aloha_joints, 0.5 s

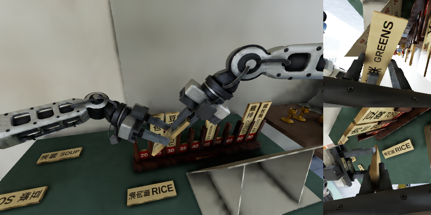R joints 135 59 -122 125 -60 51 76, 383 -122 275, 20 53 -83, -28 -78 -56, 10. L joints 84 28 -89 93 -34 49 110, 394 -89 244, -32 -87 -38, 94 -34 0, 49. Torso joints 351. Base. Camera 128 -19 498, 84 -18 -51, -21 -98 0
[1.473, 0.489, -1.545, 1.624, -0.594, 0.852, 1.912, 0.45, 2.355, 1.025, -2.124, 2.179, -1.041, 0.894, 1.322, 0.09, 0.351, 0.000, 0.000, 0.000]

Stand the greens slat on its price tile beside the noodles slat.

[1.473, 0.489, -1.545, 1.624, -0.594, 0.852, 1.912, 0.60, 2.355, 1.026, -2.124, 2.179, -1.041, 0.893, 1.322, 0.00, 0.351, 0.000, 0.000, 0.000]
